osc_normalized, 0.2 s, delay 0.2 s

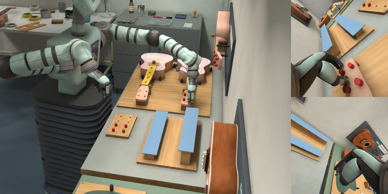R 382 -434 287, 0 1 -100, 97 -25 0, 0, tips 17 37 67, 15 39 104, 5 37 62. L 641 55 65, -1 14 -99, -29 95 14, 31, tips 12 -18 104, 20 -61 105, 5 -62 105. Base. Camera 893 -1485 934, -27 83 -49, 95 32 2

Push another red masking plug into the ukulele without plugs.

[0.000, 0.000, 0.000, 0.000, 0.000, 0.000, 1.00, 0.000, 0.000, 0.000, 0.000, 0.000, 0.000, 0.000, 0.000, 0.000, -0.051, -0.071, 0.183, -0.013, -0.003, 0.000, 0.24, 0.000, 0.000, 0.000, 0.000, 0.000, 0.000, 0.000, 0.000, 0.000, 0.000, 0.000, 0.000]
